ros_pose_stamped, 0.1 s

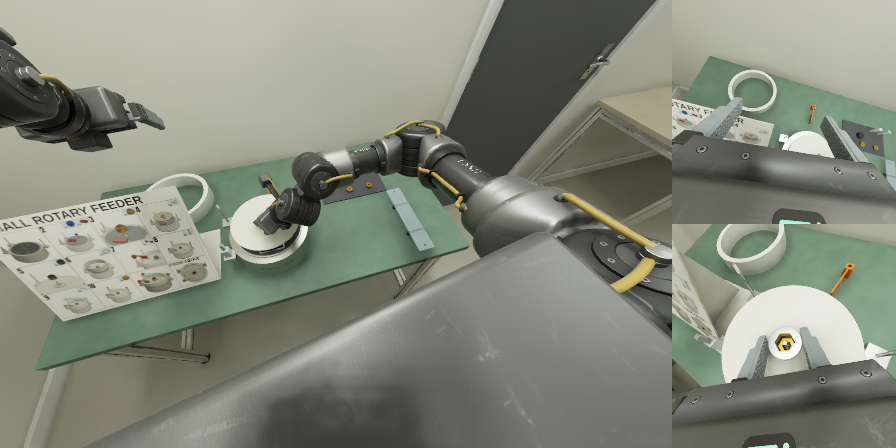R 543 11 949, 59 40 -70, 56 -83 -1, 44. L 604 180 1233, 74 -4 -67, -5 -100 0, 110. Base. Camera 115 -28 1473, 51 -22 -83, -40 -92 0
right_pose: {position: {x: 0.5425, y: 0.0111, z: 0.9491}, orientation: {x: -0.881, y: -0.267, z: -0.373, w: 0.116}}
right_gripper: {position: 0.0444}
left_pose: {position: {x: 0.6036, y: 0.1802, z: 1.2333}, orientation: {x: 0.914, y: -0.024, z: 0.406, w: 0.009}}
left_gripper: {position: 0.1100}
base: {forward: 0.0000, left: 0.0000, turn_left: 0.000}

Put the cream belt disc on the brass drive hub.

right_pose: {position: {x: 0.5423, y: 0.0102, z: 0.9449}, orientation: {x: -0.880, y: -0.269, z: -0.373, w: 0.117}}
right_gripper: {position: 0.0346}
left_pose: {position: {x: 0.6032, y: 0.1795, z: 1.2336}, orientation: {x: 0.914, y: -0.025, z: 0.406, w: 0.009}}
